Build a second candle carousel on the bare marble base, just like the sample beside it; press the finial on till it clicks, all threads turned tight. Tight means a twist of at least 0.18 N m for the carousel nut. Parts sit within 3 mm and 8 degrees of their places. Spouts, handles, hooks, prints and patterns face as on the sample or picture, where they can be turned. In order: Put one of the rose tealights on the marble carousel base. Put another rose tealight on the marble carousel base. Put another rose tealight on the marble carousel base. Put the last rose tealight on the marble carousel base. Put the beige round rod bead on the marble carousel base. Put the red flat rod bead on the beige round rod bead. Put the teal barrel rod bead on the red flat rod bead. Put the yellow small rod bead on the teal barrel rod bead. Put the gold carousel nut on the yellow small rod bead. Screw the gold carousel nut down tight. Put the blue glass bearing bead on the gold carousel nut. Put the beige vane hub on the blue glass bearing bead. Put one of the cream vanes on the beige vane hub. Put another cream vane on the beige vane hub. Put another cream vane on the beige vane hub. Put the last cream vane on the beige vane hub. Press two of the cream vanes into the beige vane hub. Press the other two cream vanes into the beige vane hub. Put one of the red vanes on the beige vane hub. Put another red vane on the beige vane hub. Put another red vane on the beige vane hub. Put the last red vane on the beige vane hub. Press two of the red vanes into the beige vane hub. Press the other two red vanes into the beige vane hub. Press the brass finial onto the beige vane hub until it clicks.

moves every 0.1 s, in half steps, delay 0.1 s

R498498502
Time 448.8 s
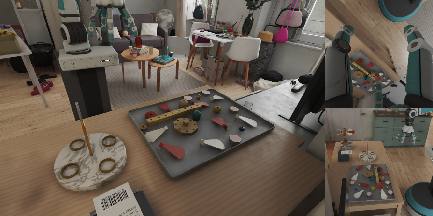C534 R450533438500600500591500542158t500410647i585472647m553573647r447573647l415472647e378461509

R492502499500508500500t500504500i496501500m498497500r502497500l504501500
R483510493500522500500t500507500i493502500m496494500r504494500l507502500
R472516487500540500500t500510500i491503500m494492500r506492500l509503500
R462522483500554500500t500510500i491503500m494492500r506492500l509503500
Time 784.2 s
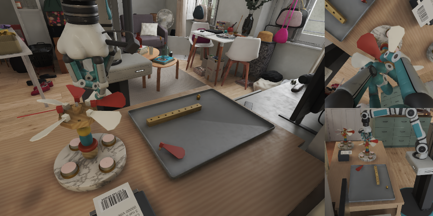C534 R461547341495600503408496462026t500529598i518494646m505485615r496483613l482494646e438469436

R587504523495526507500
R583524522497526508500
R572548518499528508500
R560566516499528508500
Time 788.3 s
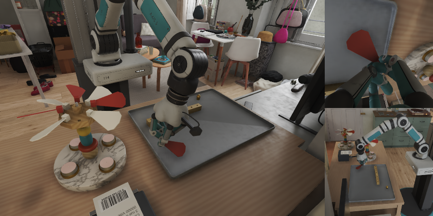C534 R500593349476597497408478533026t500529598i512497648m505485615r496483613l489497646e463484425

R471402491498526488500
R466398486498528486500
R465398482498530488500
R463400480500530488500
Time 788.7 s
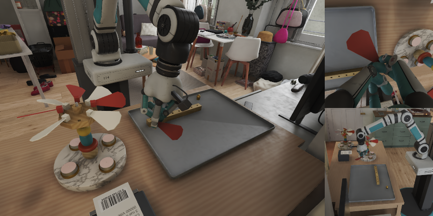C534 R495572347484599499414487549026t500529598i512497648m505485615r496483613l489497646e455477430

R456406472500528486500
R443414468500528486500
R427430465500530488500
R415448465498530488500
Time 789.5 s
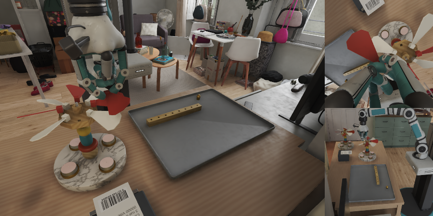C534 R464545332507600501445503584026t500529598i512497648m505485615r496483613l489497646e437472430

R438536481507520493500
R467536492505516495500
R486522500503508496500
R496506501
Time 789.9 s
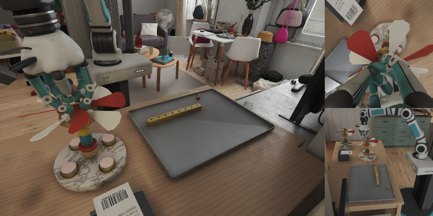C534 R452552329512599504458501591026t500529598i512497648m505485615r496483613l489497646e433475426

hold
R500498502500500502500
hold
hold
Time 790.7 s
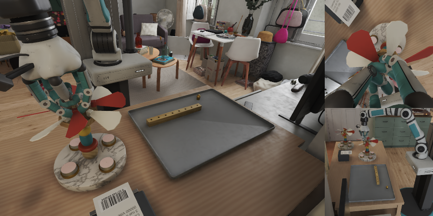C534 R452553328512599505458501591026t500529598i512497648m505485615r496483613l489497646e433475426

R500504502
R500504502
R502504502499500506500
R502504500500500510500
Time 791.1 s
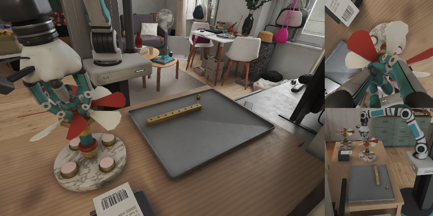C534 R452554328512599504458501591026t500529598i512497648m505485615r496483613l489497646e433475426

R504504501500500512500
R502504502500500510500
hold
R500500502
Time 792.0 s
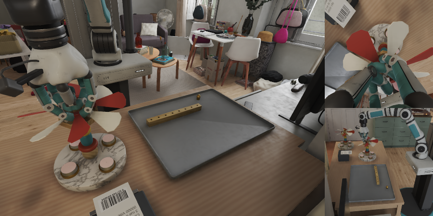C534 R452555328504600505458497591026t500529598i513497647m505485615r496483613l488497646e435475425

Ri505498500l493498501
Ri499500500l501500501
Ri495502501l505502501
Ri492503501l508503501
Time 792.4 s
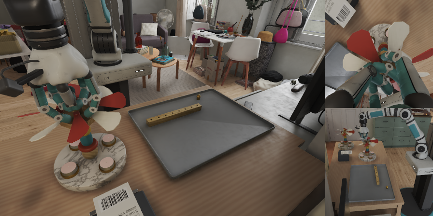C534 R452555328504600505458497591026t500529598i520494647m505485615r496483613l479493646e435475425

Ri497501500l504501500
Ri500500499l501500500
Ri502499499l498499499
hold
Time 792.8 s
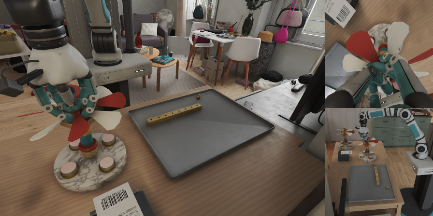C534 R452556328504600505458497591026t500529598i515495647m505485615r496483613l484495647e435475425

hold
R500482502498492500500
R500466502496480499500
R497466504496460499500
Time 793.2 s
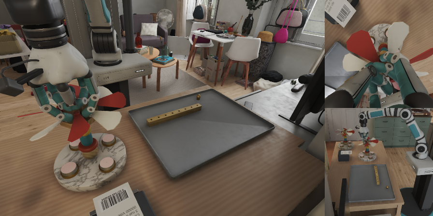C534 R452554328504600504456498590026t500529598i517495647m505485615r496483613l483495646e435475425

R495474507496442499500
R492478509494434499500
R490480510494430499500
R487484514498428502500
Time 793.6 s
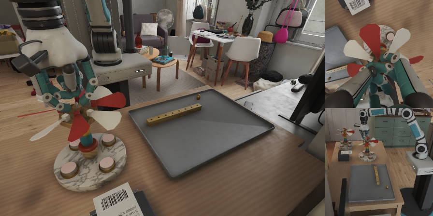C534 R451548329503600501421501561026t500529598i517495647m505485615r496483613l483495646e435473429

R485488516498428502500
R485496518498428500500
R485502520500428500500
R487508516498428502500
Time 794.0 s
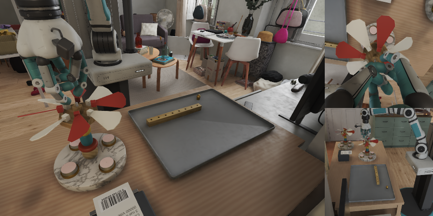C534 R449546332502600501401502517026t500529598i517495647m505485615r496483613l483495646e434471432

R488514512498432502500
R492514509500446502500
R497510504498462500500
R500504502498480500500
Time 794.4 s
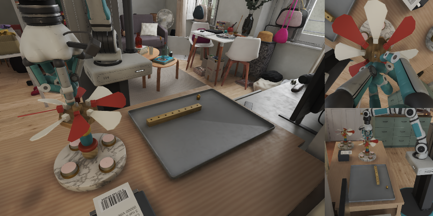C534 R446549335500600500406500465026t500529598i517495647m505485615r496483613l483495646e433470435

R498500502500494500500
hold
hold
Ri512496500l488496501
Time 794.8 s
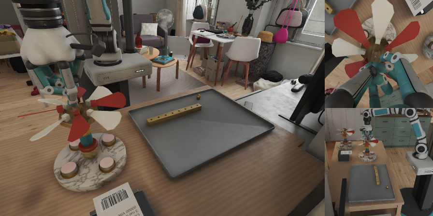C534 R446550335500600500409500459026t500529598i517495647m505485615r496483613l483495646e433470434

Ri512496499l488496500
Ri512496499l487495500
Ri513496500l488496500
hold
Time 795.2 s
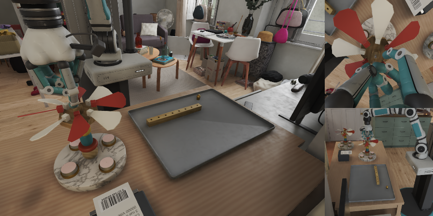C534 R446550335500600500409500459026t500529598i527491646m505485615r496483613l472491646e433470434

hold
hold
hold
hold
R497506504498502500500
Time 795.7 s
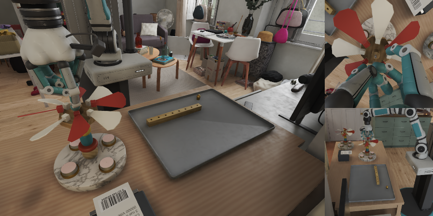C534 R446550335500600500409500459026t500529598i537488647m505485615r496483613l463488647e433470434

R497514506498504500500
R497514504
R500514502
R500522502
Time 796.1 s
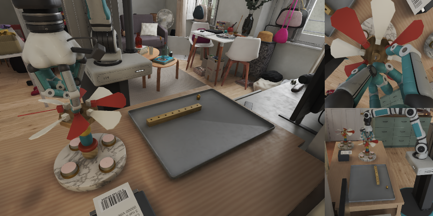C534 R446552335500600499408500461026t500529598i537488647m505485615r496483613l464488646e433470435

R500528502i501499501l498499501
R498532502496500499500i503498502l496497503
R498536502494500497500i504497502l493496504
R500534500504500501500i506496503l493496505
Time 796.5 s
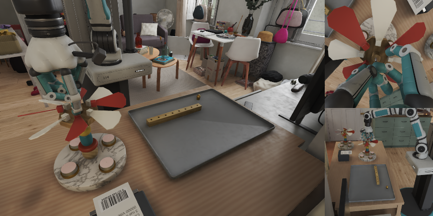C534 R446554335502600497408500461026t500529598i535489646m505485615r496483613l466489644e433469436

R500530498513500506500i508496504l492495505
R500514498507500505500i508496504l490495505
R500496502498500502500i509495505l487494505
R499488504i510496504l485494504
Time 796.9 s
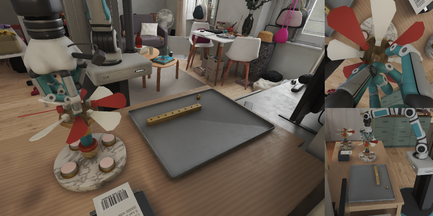C534 R446554335500600500408500461026t500529598i536488646m505485615r496483613l465488646e433470433

R499482504498496500500i507498502l487496502
R500482500500482500500i498502498l499501498
R500486498500464500500i494503497l508504497
R503494496500434500500i493503497l510504497
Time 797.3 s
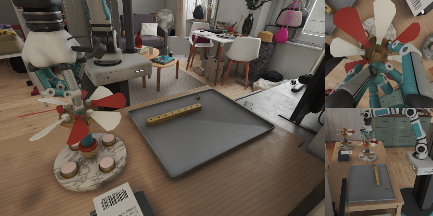C534 R446551335501600499410500456026t500529598i544485650m505485615r496483613l452484650e433470435

R505496495500410500500l508503498
R507498495500398500500
R507498497500396500500
R508498499500396500500
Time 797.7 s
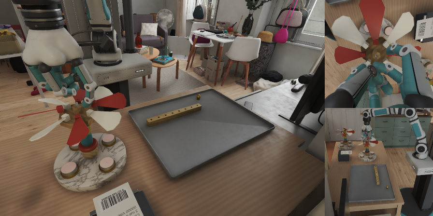C534 R448550334501600500453500412026t500529598i538488647m505485615r496483613l462488647e434470433

R508498501500398500500
R508500501500416500500
R506500503500438500500
R502498502500466500500
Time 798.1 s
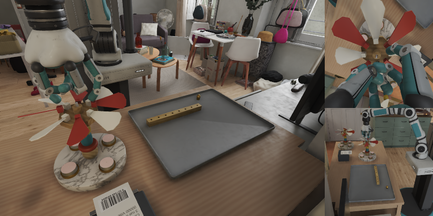C534 R450550333501600500524500403025t500529598i537488647m505485615r496483613l463488646e434471433

R500498502500488500500
hold
hold
R498504502500504500500
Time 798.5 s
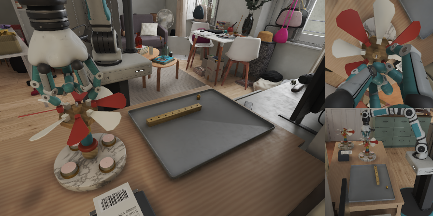C534 R450550333501600500539500408026t500529598i537488647m505485615r496483613l463488646e434471433

R498510502
R498512502
R500514502
R500524502i500501500l499499501
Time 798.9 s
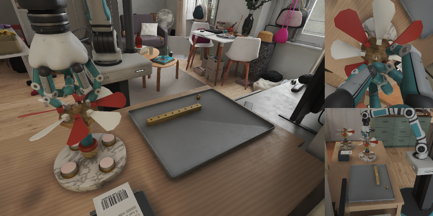C534 R450551333501600500538500407026t500529598i537488646m505485615r496483613l464488646e434471432

R500530502i502501501l498499502
R498532502501502496500i505500502l496498503
R496538501503502494500i509499504l493497504
R498540502500500502500i510499505l492496505
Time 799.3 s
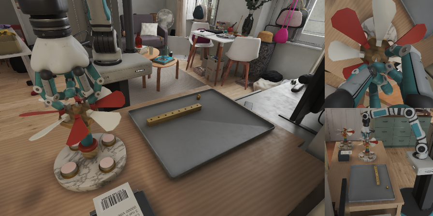C534 R450553333502600500537499407026t500529598i534489644m505485615r496483613l465489645e434471432

R502534500496500511500i509499505l491495505
R502518500499500506500i507499505l488493505
R498498500503500496500i508498505l487493503
R496488499i510497505
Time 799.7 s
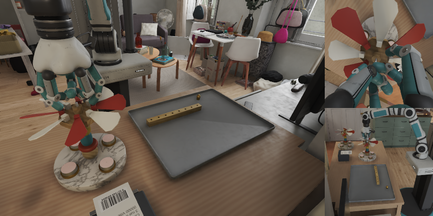C534 R450553334499600500537500407026t500529598i536489647m505485615r496483613l462487648e435471432

R498484502i509496503l492497499
R499484504i500499499l504503497
Ri494501497l509505497
Ri493502497l508504498
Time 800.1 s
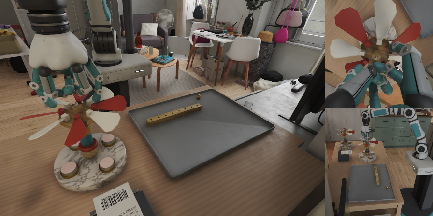C534 R450551333501600500537500407026t500529598i544486650m505485615r496483613l454483648e434471433

Rl505502499
Ri498501499l503501500
hold
hold
hold
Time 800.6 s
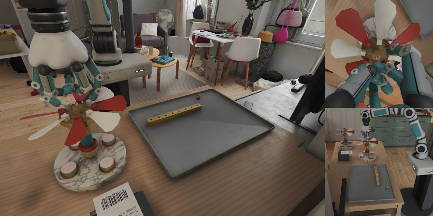C534 R450551334501600500537500407026t500529598i537488647m505485615r496483613l463488647e434471433

hold
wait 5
R500500502500476500500
R501500504500450500500
R505500507498430500500
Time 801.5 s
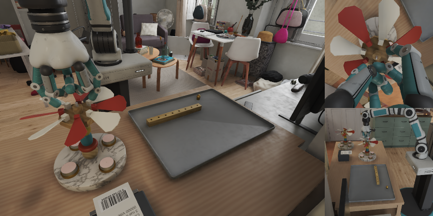C534 R450551334501600500549500413026t500529598i537488647m505485615r496483613l463488647e434471433

R505500507498420502500
R503500507500430502500
R503500505500448500500
R502506502500472500500
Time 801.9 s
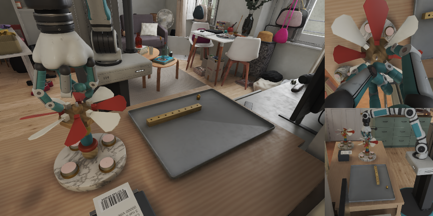C534 R451551335500600500586500449026t500529598i537488647m505485615r496483613l463488647e435470434

R500514502
R498520502
R498522502
R498528502504500499500
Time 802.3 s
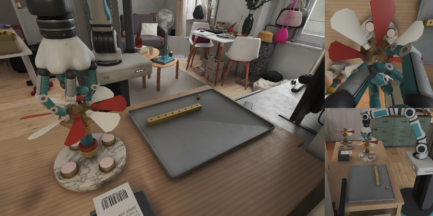C534 R451554335500600500590500456026t500529598i537488646m505485615r496483613l464488646e435471433

R498534500507500497500i500499501l499500501
R500536500498502500500i502498502l498500502
R501532504491502503500i502497504l497499504
R502514502496500501500i500496505l498499505
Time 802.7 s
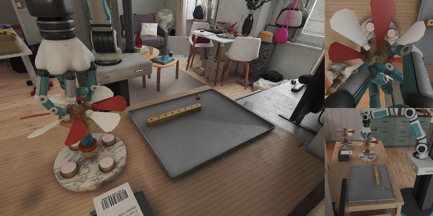C534 R451554335499600498590500456026t500529598i537489645m505485615r496483613l464489645e435471433

R500496500504500499500i499497504l499498504
R498488498505500497500i503495504l498498503
R496484499502504498500i505497502l498498501
R496482501500518498500i504500500l500500499
